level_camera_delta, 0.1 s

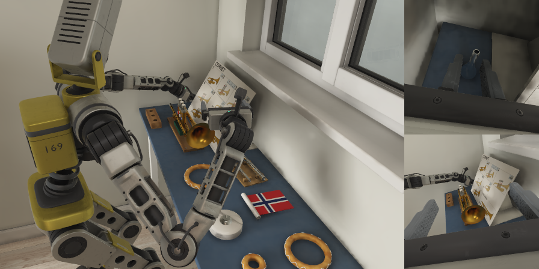R 74 415 859, -10 7 99, 99 -2 10, 110. L 5 727 1558, 81 53 26, 31 0 -95, 28. Base. Camera 763, 1 52 86, 100 -2 0

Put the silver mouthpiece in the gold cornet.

R500500500 L504504501500500500500 B500500500
